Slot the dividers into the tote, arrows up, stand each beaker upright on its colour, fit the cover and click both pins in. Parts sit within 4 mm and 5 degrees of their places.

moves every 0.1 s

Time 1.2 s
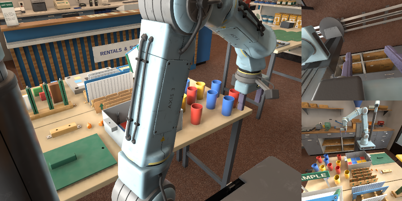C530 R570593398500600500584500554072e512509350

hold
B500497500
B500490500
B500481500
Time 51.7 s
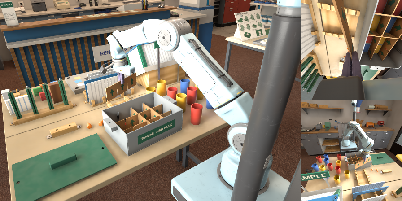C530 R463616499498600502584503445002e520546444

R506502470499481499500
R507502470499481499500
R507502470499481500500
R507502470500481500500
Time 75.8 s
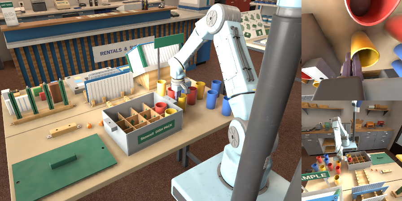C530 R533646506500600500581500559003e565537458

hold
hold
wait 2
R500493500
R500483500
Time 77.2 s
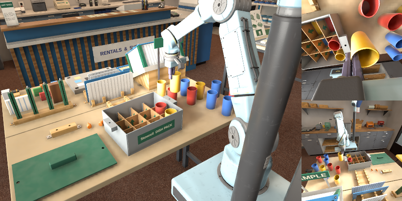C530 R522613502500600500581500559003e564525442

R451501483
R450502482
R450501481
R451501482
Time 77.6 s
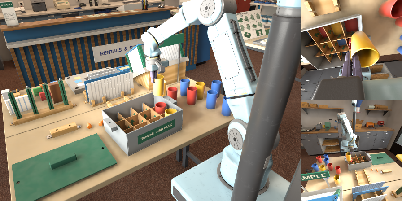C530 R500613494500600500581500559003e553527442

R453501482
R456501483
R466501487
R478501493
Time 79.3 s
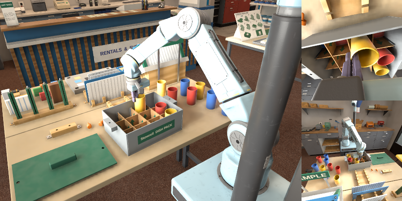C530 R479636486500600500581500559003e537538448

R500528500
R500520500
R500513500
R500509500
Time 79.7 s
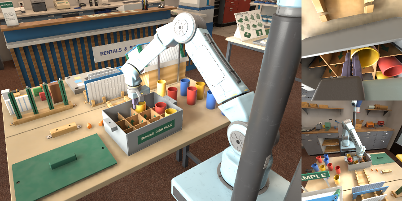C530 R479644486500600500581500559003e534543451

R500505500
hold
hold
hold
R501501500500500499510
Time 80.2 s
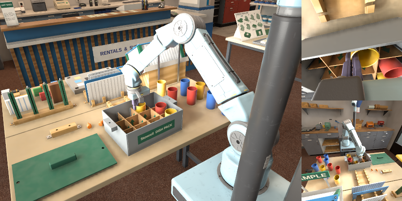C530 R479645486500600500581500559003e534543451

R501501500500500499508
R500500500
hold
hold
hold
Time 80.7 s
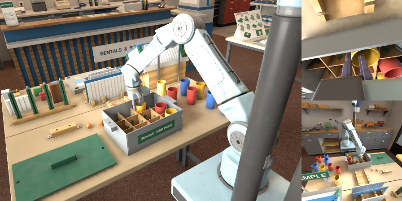C530 R479645486501600500581499559014e533543451

R499493500
R500484500
R502471502500501501500
R507465507500504500500
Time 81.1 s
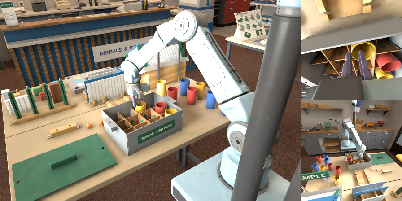C530 R479640486501600500581499559014e535540449

R519476519500509500500
R529492530500514500503
R535500536500517500500
R535500535500517500500
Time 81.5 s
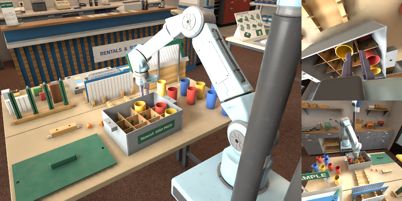C530 R491632498500600500591500542017e542538451

R536500536500517500500e519506515
R536501537500516500503
R536502537500514500500
R534504535500512500500
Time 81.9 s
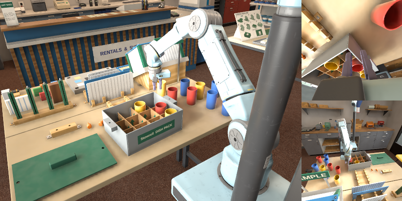C530 R506632514500600500598500519020e549541457

R533508533500508500500
R531511531500504500500
R523509524
R514506514
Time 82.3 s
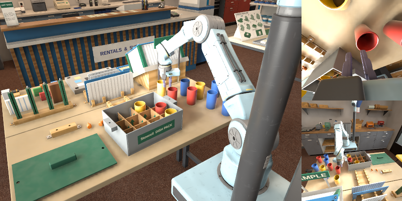C530 R518636527500600500599500511020e554547464

R506503506
hold
hold
hold
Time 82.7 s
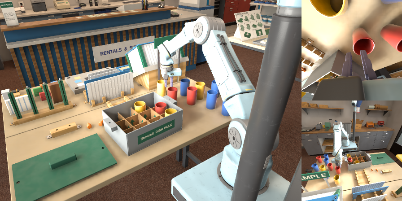C530 R521637529500600500599500511020e555548465

R500506500
R501512500
R501517500
R501518500
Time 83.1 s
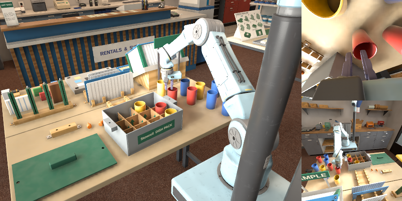C530 R521641529500600500599500511020e555550467

R502516500
R502512500
R502506500
hold
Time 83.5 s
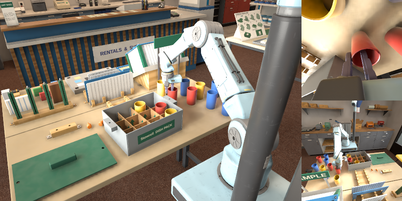C530 R522646529500600500599500511020e555552468

hold
R500500500500501500480
hold
hold
hold
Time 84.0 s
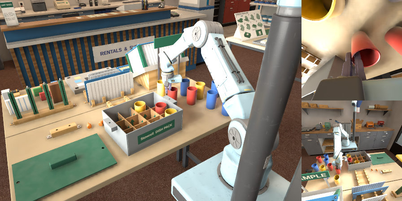C530 R522646529500600500599500510005e555552468

hold
hold
hold
hold
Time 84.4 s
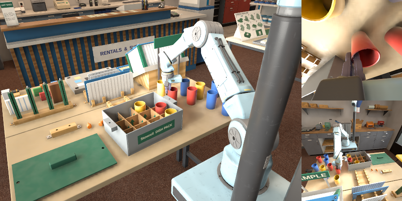C530 R522646529500600500599500510005e555552468

R500493500
R500485500
R500473500
R499463499
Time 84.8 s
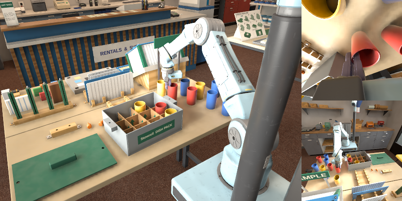C530 R522640529500600500599500510005e555549466

R497456497
R495453495
R490455491
R484459484e499482483
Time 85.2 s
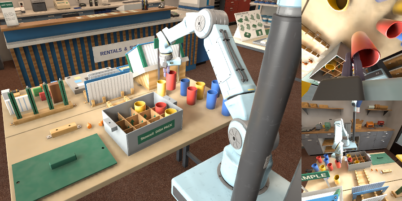C530 R518618526500600500599500510005e555541459

R476473476e495484482
R470488470
R465498467
R465501466
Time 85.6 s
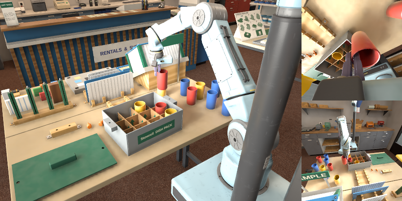C530 R505613512500600500599500510005e551535451

R467502467
R470501470
R478501478
R486501486
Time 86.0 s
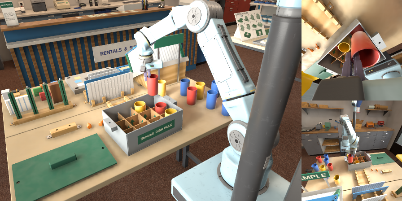C530 R494614501500600500599500510005e545532445

R493500494
hold
hold
hold
hold
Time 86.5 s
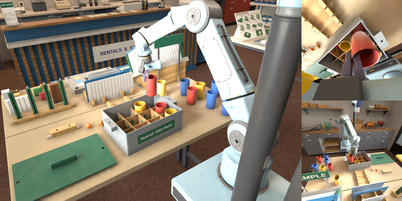C530 R492614500500600500599500510005e544532445

R501506500
R502514500
R502524500
R502531500
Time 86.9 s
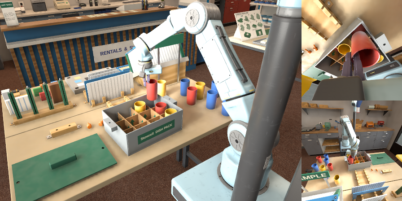C530 R493620500500600500599500510005e544533446

R501535501
R500536501
R500536500
R500532500
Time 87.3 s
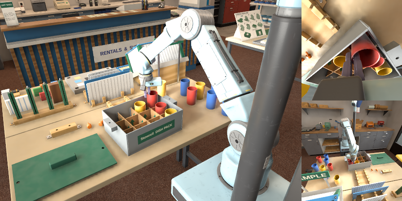C530 R493638500500600500599500510005e541539452

R500523500e498511510
R500517499
R500510500
R500506500
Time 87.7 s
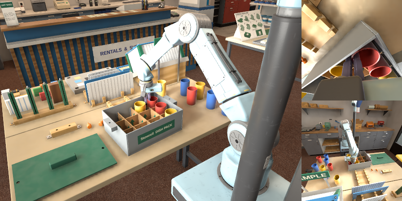C530 R493645500500600500599500510005e539543455

R500503500
hold
hold
R500501500500500500510
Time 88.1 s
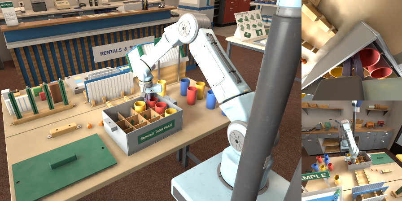C530 R493645500500600500599500510005e539544455

R500501500500500500508
hold
hold
hold
hold
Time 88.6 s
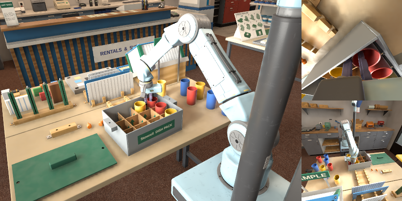C530 R493645500500600500599500510014e539544455

R500493500
R499484500
R500471503500501500500
R504465508500503500500
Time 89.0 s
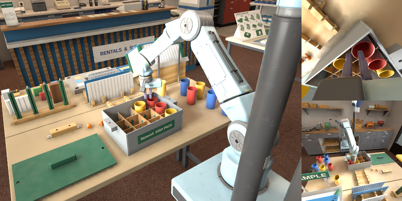C530 R493636501500600500600500509014e540541453

R512475522500508500500
R519491537500514500503
R523500546500517500500
R524500546500517500500
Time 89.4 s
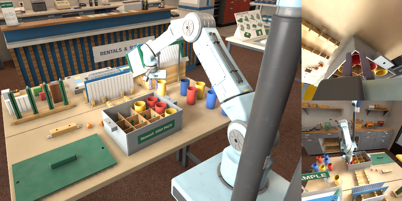C530 R501632517500600500599500488017e543543456

R522500544500517500500
R522501545500517500503
R523503545501515501500
R523505544501512501500
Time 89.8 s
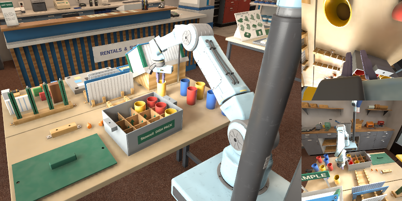C530 R510632535500600500595500467020e545554466

R521508543500508500500
R519511539500504500500
R514509528
R509505518
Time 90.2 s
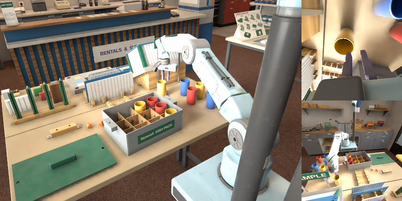C530 R518636552500600500592500460020e546571476

R504503509
hold
hold
hold
R500506500
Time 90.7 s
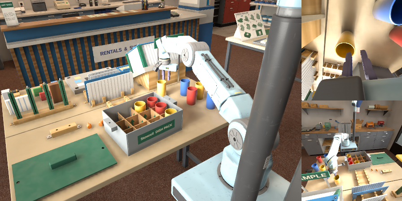C530 R519637553500600500592500460020e547574477

R500512499
R501517499
R501518500500501500500
R501516499
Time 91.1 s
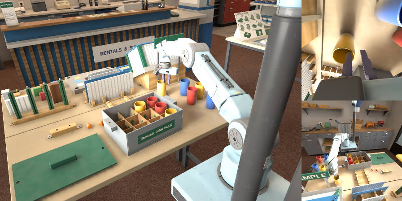C530 R519643553500600500591500460020e547576478

R501512499
R502505499
R501502500
hold
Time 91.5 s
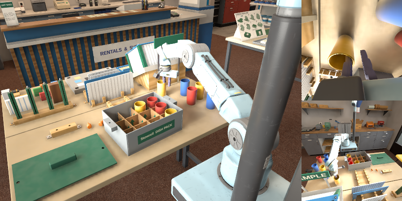C530 R520646553500600500591500459020e547576478

R500500500500500500480
hold
hold
hold
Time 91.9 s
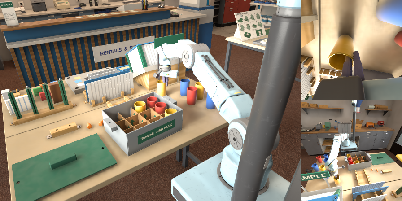C530 R520646553500600500591500459005e547576478

hold
hold
hold
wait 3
R500501501
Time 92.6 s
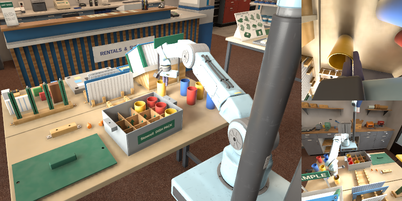C530 R520646553499600500591501459004e547576478

hold
hold
R500501500500500499500
hold
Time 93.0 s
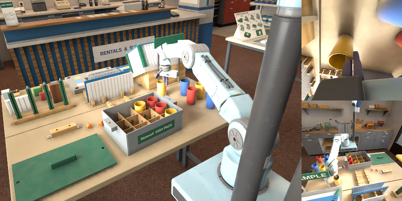C530 R520646553500600500591500459004e547576478

R500500500
R500494500
R500485500
R500470499
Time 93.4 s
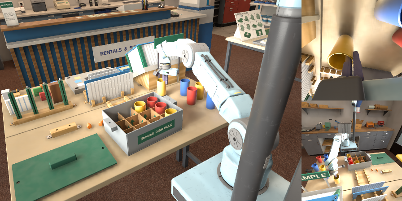C530 R520642553500600500591500459004e547575478

R499459497
R493456488
R487458477e501461482
R484463469
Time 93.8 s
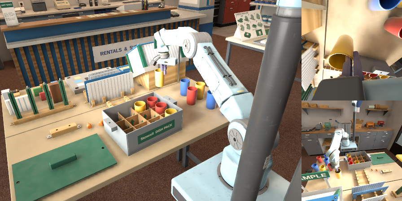C530 R516624546500600500591500459004e547563472

R482468464
R479475460500497500500
R477480458500493500500
R477488457500488500500
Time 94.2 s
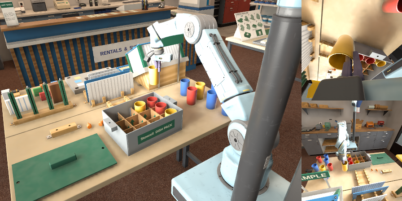C530 R507613528500600501594500466004e546545460

R477496456499485500500
R477500455499483500500
R476500456500482500500
R476500456500482500500
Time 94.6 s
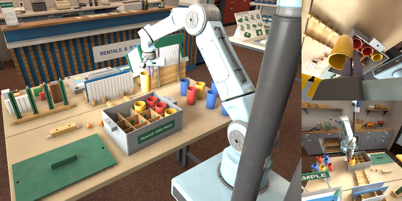C530 R497613508500600501600500492004e544535449

R476500456500483500500
R476501456500482500500
R477501456499482500500
R476501455499482500500
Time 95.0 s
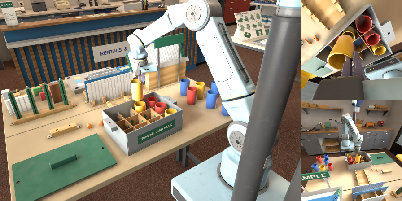C530 R487614488500600500598500519004e542529440

R477500456500483500500
R476500455500482500500e496493486
R476500455500482500500
R477501458500483500500
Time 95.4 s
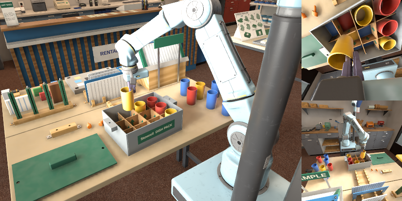C530 R478614471501600501591499542004e540526433

R478500460499484501500
R484500470499488500500
R490500481500493500500
R495500491500496500500
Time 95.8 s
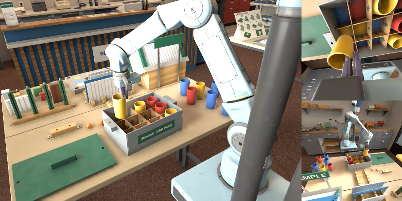C530 R471614457500600500582500558004e537525429

R499500498
hold
R500500500
R500500500
R500506500500500501500
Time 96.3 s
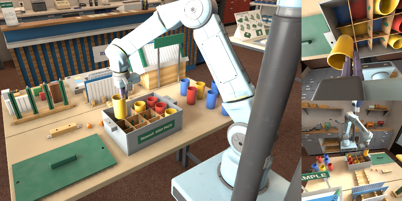C530 R470614456500600500581500559004e537525429

R500513500499500501500
R500523501499500501500
R500531501499500501500
R500535500
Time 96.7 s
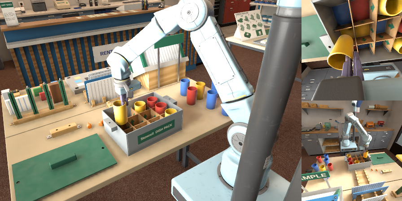C530 R470624457499600499581502559004e534528432

R500535500
R500534499
R500531500
R500524500
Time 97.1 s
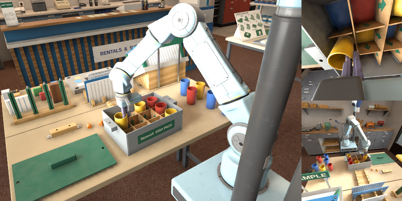C530 R470639456499600499581502559004e529534436

R500516500
R500510500
R500506500
R500503500
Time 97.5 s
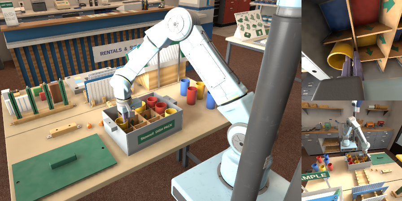C530 R470645456499600499581502559004e526537438

hold
hold
R500501500500500500510
R500501500500500500503
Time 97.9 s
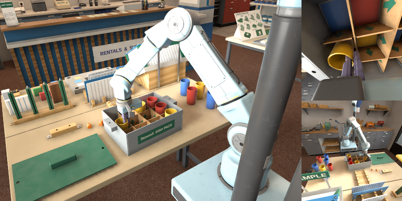C530 R470645456499600499581502559005e526537438

hold
hold
hold
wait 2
R499492499
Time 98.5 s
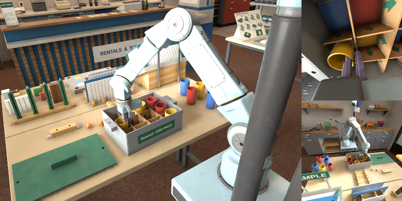C530 R470645456499600499581502559008e526537438

R499483499
R502472502500501500500
R508466508500502500503
R521476518500504500500e523487501
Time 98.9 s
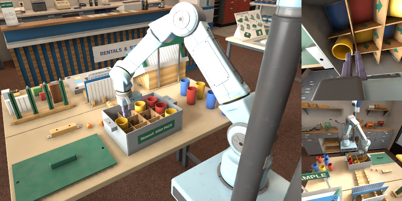C530 R471634458499600499582502558008e531531435

R533492529500507500504e524493509
R538500535500509500500e523497511
R539500535500509499500e522497511
R539500534500508499500
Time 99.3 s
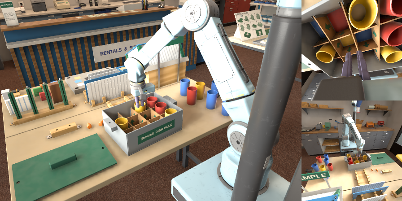C530 R485632470498600499587502549012e542529439

R538501534500508500503
R538500534500509500500
R538500534500509500500
R538500534500508499500
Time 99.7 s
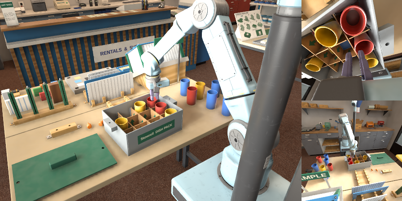C530 R503632487499600499593502536015e550529444

R539500534501508499500
R538500534501509500500
R538500534500509500504
R538500535500508499500
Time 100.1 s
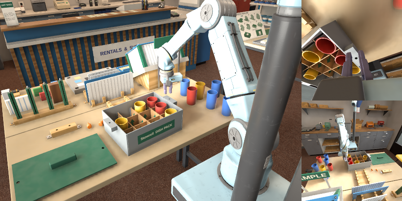C530 R520632503499600500597501523015e558531450

R538500534500508499505
R538502533500508500500e520511516
R538505533500506500500e521514517
R536508533501504500500
